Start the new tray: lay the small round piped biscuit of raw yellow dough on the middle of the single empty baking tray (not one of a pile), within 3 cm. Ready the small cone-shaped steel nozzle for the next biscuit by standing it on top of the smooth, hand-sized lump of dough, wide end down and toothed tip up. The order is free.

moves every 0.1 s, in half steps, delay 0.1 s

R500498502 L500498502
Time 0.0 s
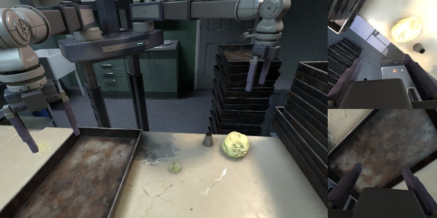C532 R434573324500600500421500439080e429510349 L582573389500600500421500439080e567510409

R508498506 L500498506498500498500
R522498514498498498500 L500498516494498494500
R544496526496496496500 L502496530488496488500
R566496538496496496500 L504494544482496484500
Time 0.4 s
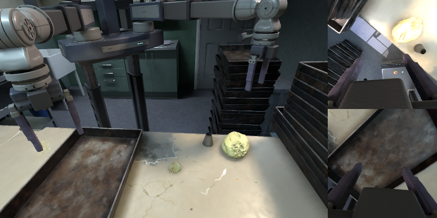C532 R438573325501600499422500438080e431510350 L583573391503600497422501438080e566510411

R582496546494494494500 L504490552478494480500
R590496550494494494500 L504486556476494478500
R592496552494494494500 L504480558476494476500
R594496550494494492500 L504476558476494476500
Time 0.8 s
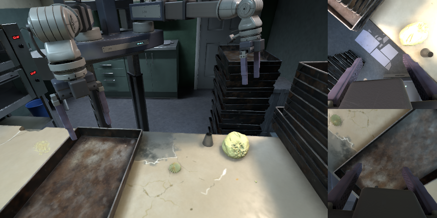C532 R455573335504600495424500435080e442510360 L583571401518597482424502435080e557510429

R594496550494492492500 L504472558474492476500
R594496550494492492500 L506468560474492476500
R592494550492494494500 L506464560476494476500
R594494550492494492500 L504460560476494476500
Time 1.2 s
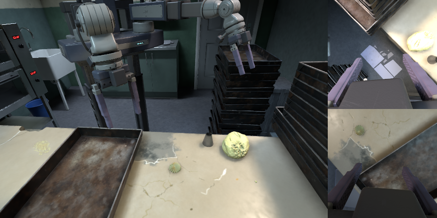C532 R475572345510599491428501431080e455510372 L584565413535588467428502430080e547510450

R592494550494494492500 L504456558476492478500
R592494550494492492500 L504452558474492476500
R592494550494492494500 L504450558476494478500
R592494550494494494500 L502450556478494478500
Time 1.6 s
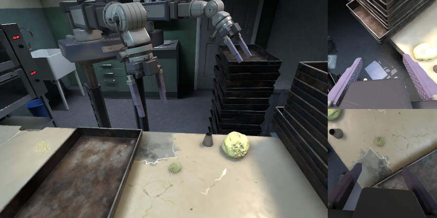C532 R494571356515598486431501427080e469510383 L585556426551573454432501427080e537510469

R594494552494494492500 L502456546482494482500
R594494550494492492500 L502466532486496486500
R594494550494492492500 L502480518492498492500
R594494550494494492500 L500490508
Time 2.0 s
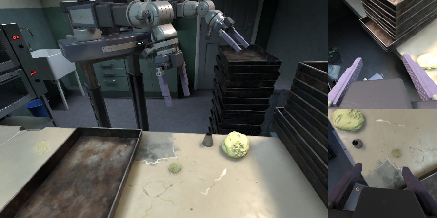C532 R517570368521596482435500424080e486510396 L586548435560561448435500424080e529510484

R590492548494494492500
R586492546496494494500
R570492538496494494500
R550494526496496496500
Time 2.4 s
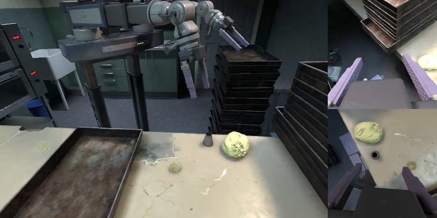C532 R533569376525595480438500421080e496510404 L586548435560560448435500424080e529510484

R528498516
hold
hold
hold
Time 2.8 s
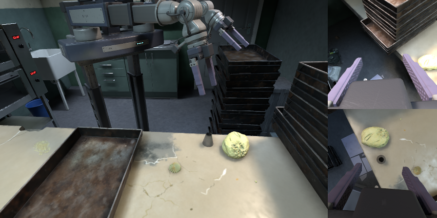C532 R538569379526594479439500421080e502510407 L586548435560560448435500424080e529510484

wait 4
L498500500
R500506500e498508500 L498506500e498508500
R500516500e498520500 L498516500e500520500
R500530500e498532500 L500528500e500532500
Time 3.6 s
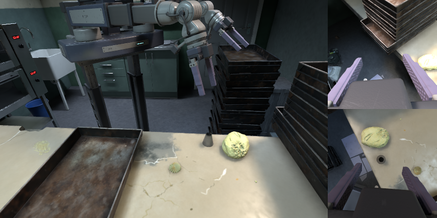C532 R538570379527594479439500421080e501511407 L586548435560560448435500424080e529511484

R498542500e500540498 L500542500e502540498
R498552500e502546496 L500552500e502546498
R498558500e504546494 L498556500e504546496
R500556500e504546496 L498554500e502546496
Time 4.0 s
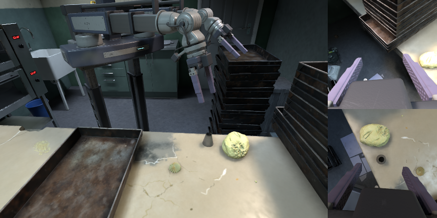C532 R538578379526594480439500421080e501518407 L586557435560561448435500424080e529518484

R500554500e500546498 L498550500e500546498
R500556502e500546500 L500550500e502546498
R498554502e500546500 L500548500e502546500
R498556500e500546498 L500552500e502546498
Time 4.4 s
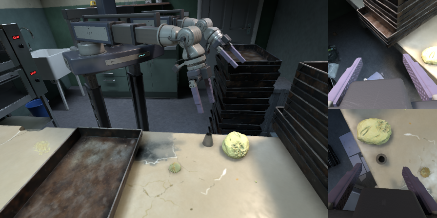C532 R538588379526595480439500421080e502528407 L586567435560562449435500424080e529528483

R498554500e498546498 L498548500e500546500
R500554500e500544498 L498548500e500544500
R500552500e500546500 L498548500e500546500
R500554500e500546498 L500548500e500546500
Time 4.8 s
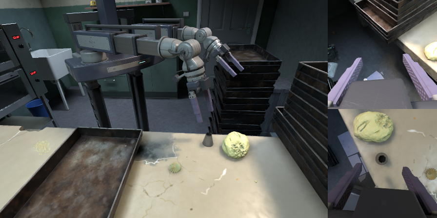C532 R538598379526595480439500421080e502539407 L586577435560561448435500424080e529539483

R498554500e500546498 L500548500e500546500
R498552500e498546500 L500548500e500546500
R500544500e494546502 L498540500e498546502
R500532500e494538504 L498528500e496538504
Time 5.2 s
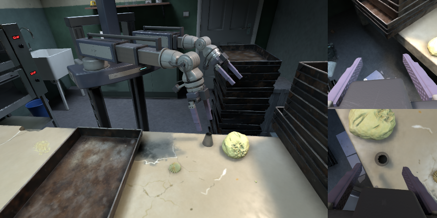C532 R538608379526595480439500421080e502548407 L586587435560561448435500424080e529548483

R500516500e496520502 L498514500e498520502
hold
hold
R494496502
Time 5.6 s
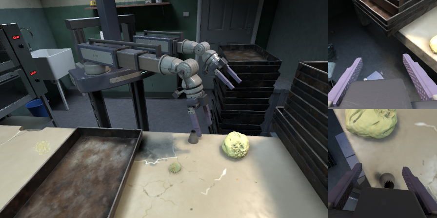C532 R538613379527594479439500421080e501554407 L586591435561560448435500424080e529554484

R470498510
R446498518500498498500
R432498524
R436498522
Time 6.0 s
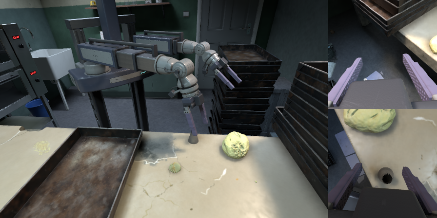C532 R532612381527594479440500420080e495553409 L586591435560560448435500424080e529553484

R458498514
hold
hold
hold
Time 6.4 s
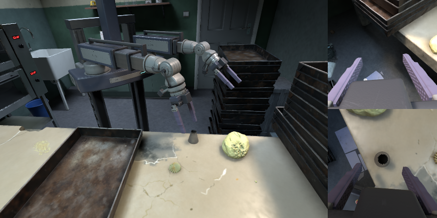C532 R524612384528594479440500420080e487553413 L586591435560560448435500424080e529553484

hold
hold
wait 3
R498504500 L500502500
R498516500e500518500 L500516500e500518500
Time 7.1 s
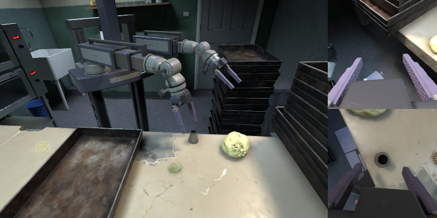C532 R524612384528594479440500420080e487553413 L586591435560560448435500424080e529553484

R498534500e500534498 L500534500e500534500
R500546500e502544498 L500546500e500544500
R500550500e502548498 L498548500e500548500
R500542500e500544500 L498540500e498544502
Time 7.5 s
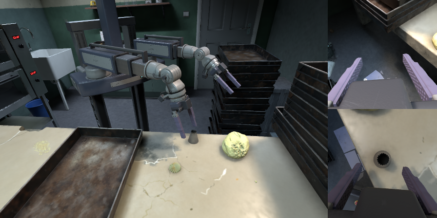C532 R524620384528594480440500420080e487560413 L586599435560560448435500424080e529560484

R500526500e500528500 L498526500e498528502
hold
hold
hold
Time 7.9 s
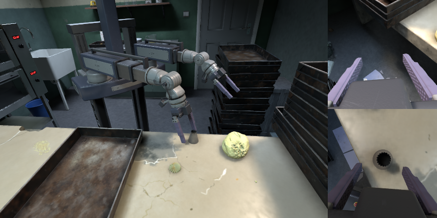C532 R524625384528594479440500420080e487566413 L586604435560560448435500424080e529566484

hold
R508500492500500500486 L500498500
R518500484500500502476
R524500480
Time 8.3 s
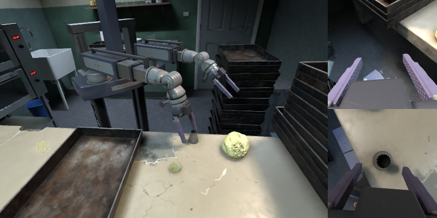C532 R525625383528594479440500420080e488566412 L586604435560560448435500424080e529566484

R522500484
R514498490
hold
hold
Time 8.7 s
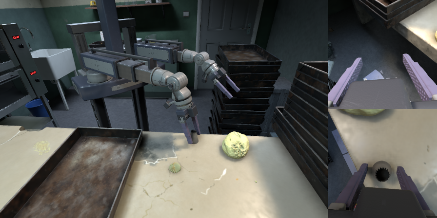C532 R529625380527594479440500420056e493566409 L586604435560560448435500424080e529566484

R498498500500500500460
R498500500500500500460
R498500500500500500460
R500498500500500500461
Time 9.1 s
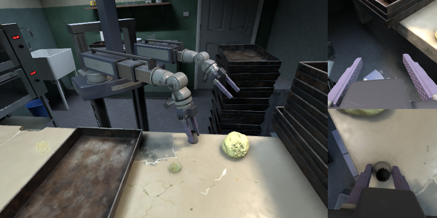C532 R529625380527594479440500420037e492566409 L586604435560560448435500424080e529566484

hold
hold
R498494500 L500494500
R498482500e498484500 L500480500e500484500
R498464500e498468500 L498462500e498468502
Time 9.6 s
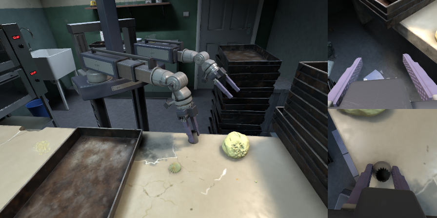C532 R529623380527594479440500420037e492564409 L586602435560560448435500424080e529564484

R500450500e498456502 L498448502e498456502
R500442500e496452504 L498442502e496452504
R500444502e496454504 L500444500e498454502
R498450502e500454500 L500452500e502454498
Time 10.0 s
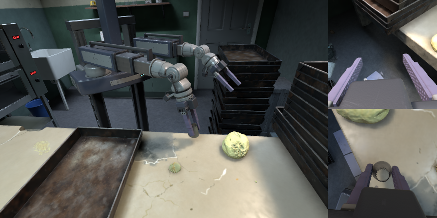C532 R529615380527594479440500420037e492557409 L586593435561559447435500424080e529557484

R498464500e502466498 L500468500e502466498
hold
R500498500
hold
